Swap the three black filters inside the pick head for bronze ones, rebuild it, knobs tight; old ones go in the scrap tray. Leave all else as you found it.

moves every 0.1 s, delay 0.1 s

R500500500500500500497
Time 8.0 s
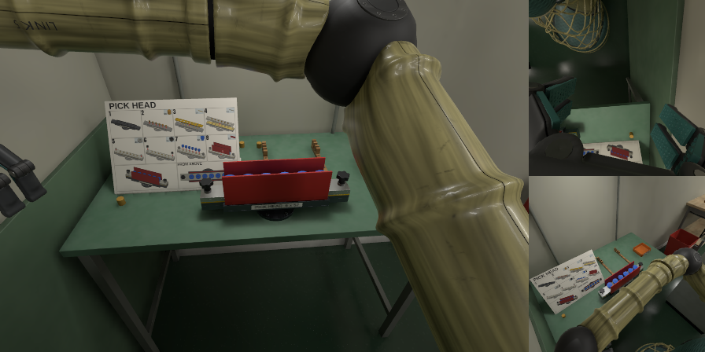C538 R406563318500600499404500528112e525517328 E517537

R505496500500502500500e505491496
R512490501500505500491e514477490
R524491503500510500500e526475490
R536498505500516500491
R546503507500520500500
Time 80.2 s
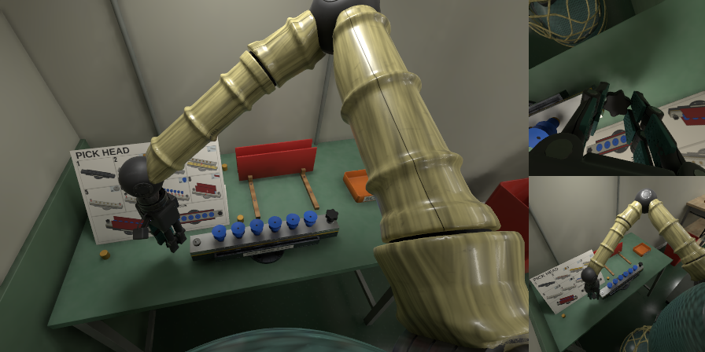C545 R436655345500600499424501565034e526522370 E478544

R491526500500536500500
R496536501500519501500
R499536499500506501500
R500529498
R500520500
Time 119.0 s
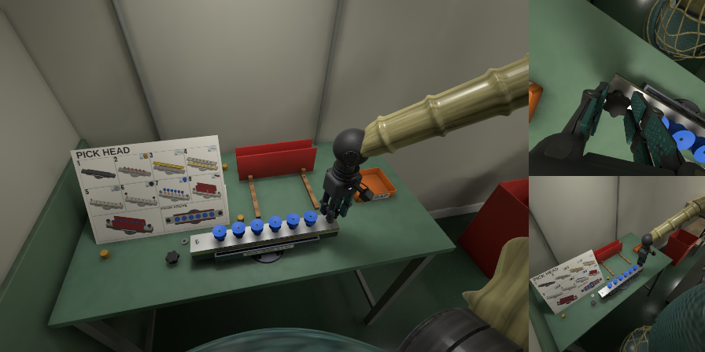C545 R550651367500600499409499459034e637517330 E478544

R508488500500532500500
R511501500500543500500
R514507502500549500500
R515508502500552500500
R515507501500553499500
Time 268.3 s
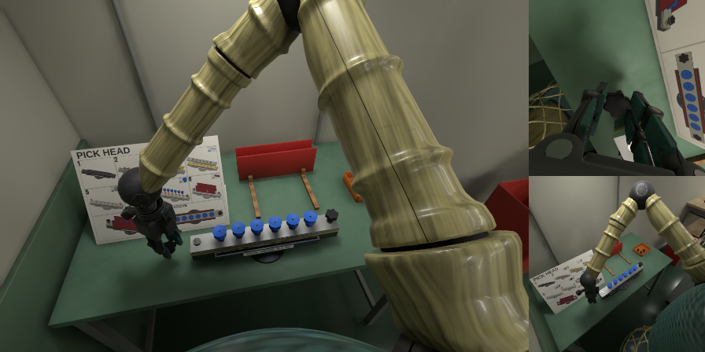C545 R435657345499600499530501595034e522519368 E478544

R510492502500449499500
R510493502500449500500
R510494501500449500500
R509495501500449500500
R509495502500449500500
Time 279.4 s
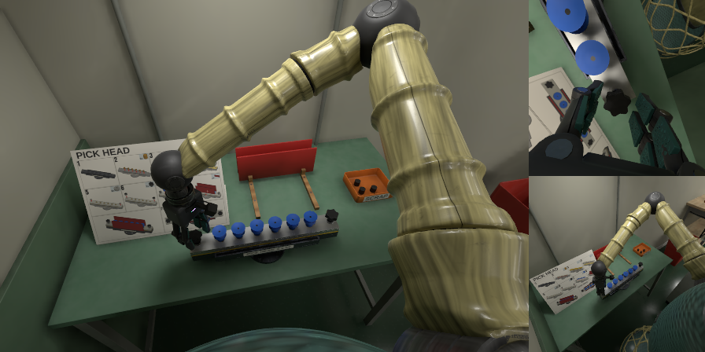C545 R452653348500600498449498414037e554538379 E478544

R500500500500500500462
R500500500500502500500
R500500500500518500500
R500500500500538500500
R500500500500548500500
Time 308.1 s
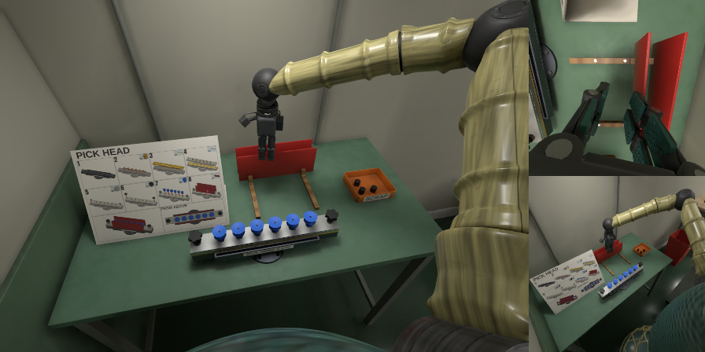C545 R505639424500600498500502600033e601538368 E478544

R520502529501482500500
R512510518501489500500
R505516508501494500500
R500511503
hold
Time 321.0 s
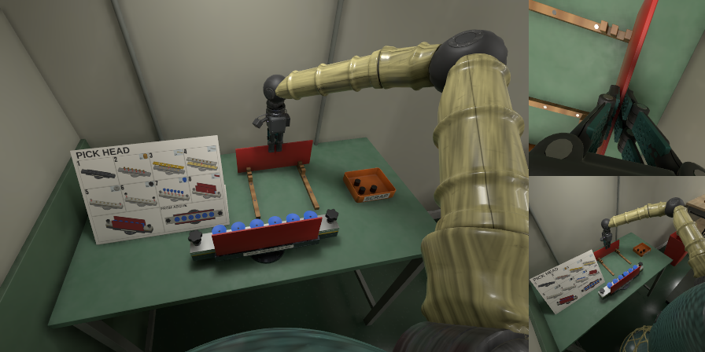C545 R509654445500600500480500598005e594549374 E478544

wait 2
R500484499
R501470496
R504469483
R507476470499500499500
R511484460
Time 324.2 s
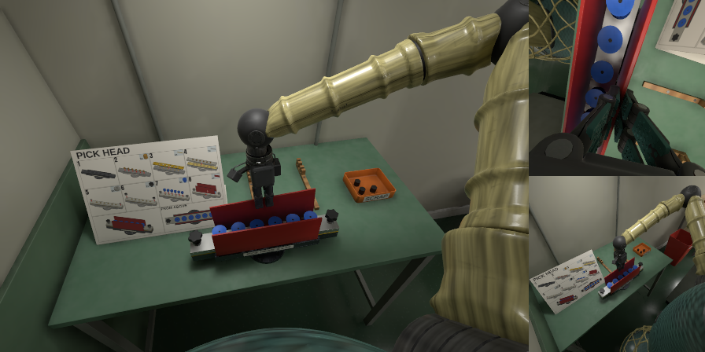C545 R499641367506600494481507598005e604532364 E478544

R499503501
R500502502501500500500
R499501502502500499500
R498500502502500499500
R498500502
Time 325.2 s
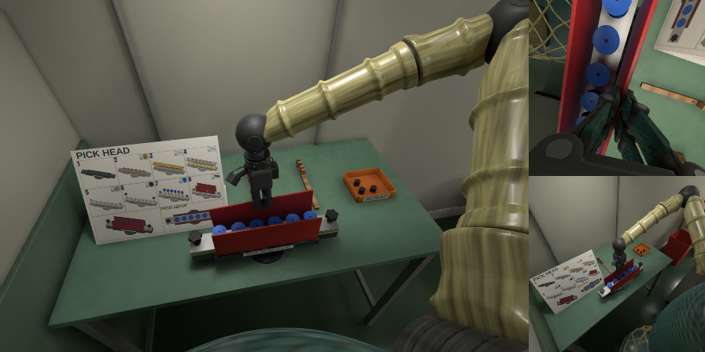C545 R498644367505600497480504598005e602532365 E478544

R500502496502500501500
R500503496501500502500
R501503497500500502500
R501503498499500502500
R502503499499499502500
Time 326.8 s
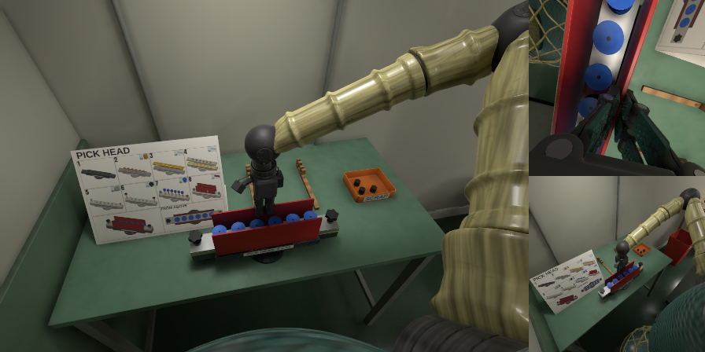C545 R500649366500600499480501598005e606535364 E478544

hold
R499500499500500500510
R500500499500500500507
hold
hold
R500498500500500500519
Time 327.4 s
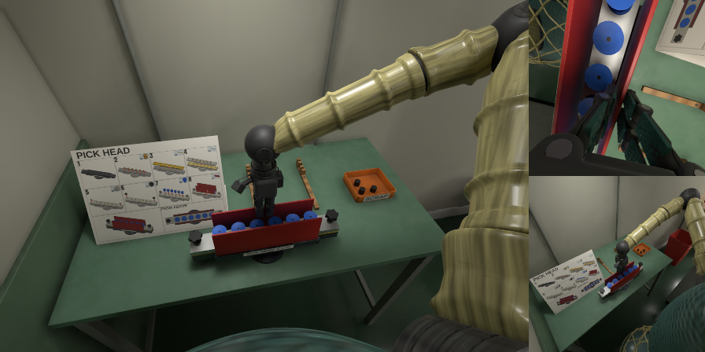C545 R500649366500600499480501598013e606535364 E478544

R500487500501500500500
R500475499
R500466496
R500463494
R501464489
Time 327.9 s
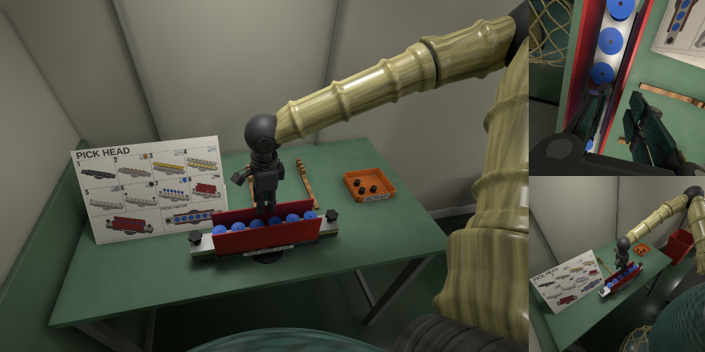C545 R500637365499600500480500598032e610529359 E478544

R503467483
R504470477
R504472475
R503478478
R502484484e506497494
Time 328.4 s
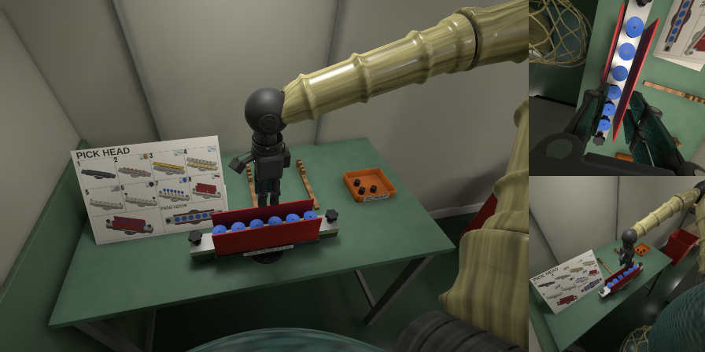C545 R502620355499600500480499598032e616522352 E478544

R501492492
hold
hold
hold
hold
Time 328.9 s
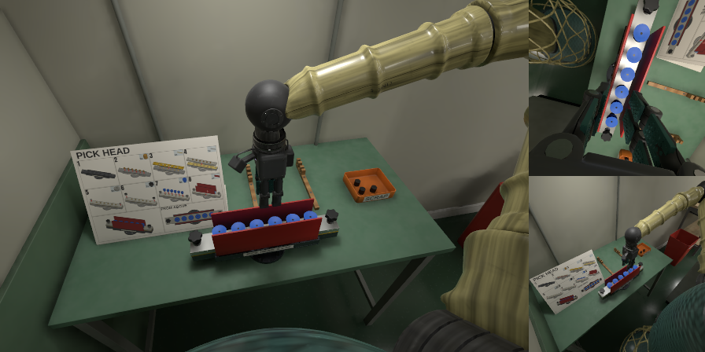C545 R502617352500600500480500598032e617523352 E478544

R500500499
hold
hold
hold
hold
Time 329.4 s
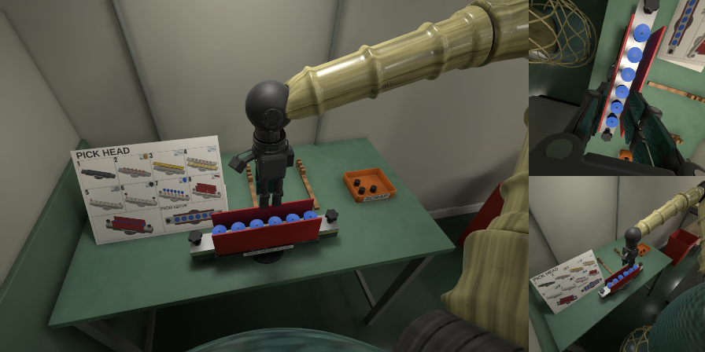C545 R502617351500600500480500598032e617523352 E478544

hold
hold
hold
hold
hold
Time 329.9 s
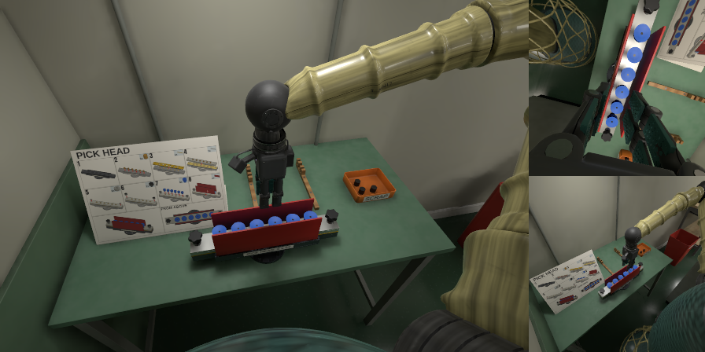C545 R502617351500600500480500598032e617523352 E478544

done
